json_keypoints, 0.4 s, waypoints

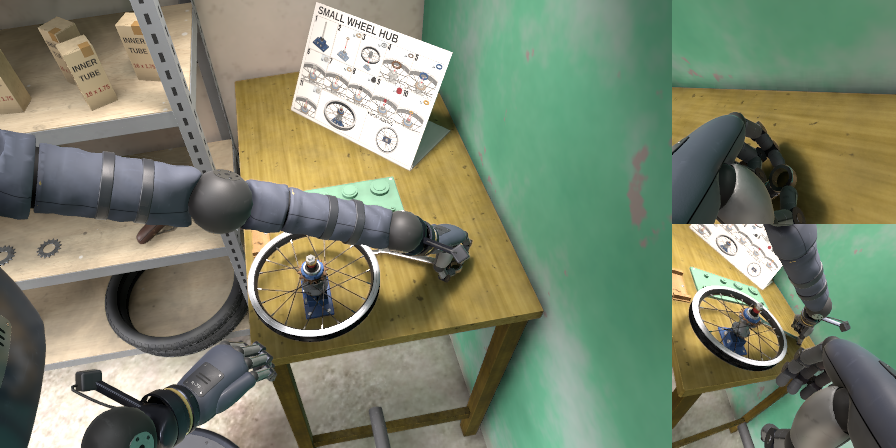R 344 33 192, 18 18 -97, 69 68 26, 40, tips 15 20 124, 21 75 125, 4 74 126, -12 75 122, -27 77 109. L 761 260 15, 18 -19 -97, -76 -64 -2, 11, tips 18 -28 107, 18 -63 108, 6 -45 63, -10 -43 56, -22 -42 51. Base. Camera 475 -289 897, 6 63 -77, 98 -17 -6
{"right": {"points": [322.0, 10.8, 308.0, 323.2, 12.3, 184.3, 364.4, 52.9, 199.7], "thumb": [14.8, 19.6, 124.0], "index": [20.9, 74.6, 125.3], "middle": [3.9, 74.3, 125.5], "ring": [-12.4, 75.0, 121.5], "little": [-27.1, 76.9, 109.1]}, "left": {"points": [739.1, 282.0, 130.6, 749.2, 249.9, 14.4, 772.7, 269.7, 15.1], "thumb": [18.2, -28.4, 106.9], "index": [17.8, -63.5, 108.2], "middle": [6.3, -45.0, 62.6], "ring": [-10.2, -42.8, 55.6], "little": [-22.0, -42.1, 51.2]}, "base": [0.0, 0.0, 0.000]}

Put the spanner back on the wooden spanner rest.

{"right": {"points": [321.3, 10.8, 308.5, 322.4, 12.1, 184.7, 364.0, 53.0, 200.3], "thumb": [14.9, 18.7, 124.3], "index": [20.9, 74.8, 125.2], "middle": [4.0, 74.0, 125.2], "ring": [-12.3, 74.4, 121.5], "little": [-27.1, 77.1, 109.0]}, "left": {"points": [729.5, 287.6, 136.6, 744.3, 259.1, 20.6, 759.4, 272.3, 21.0], "thumb": [18.1, -38.9, 101.4], "index": [19.8, -50.5, 101.2], "middle": [6.3, -44.9, 62.6], "ring": [-10.2, -43.0, 55.6], "little": [-21.6, -41.8, 51.4]}}
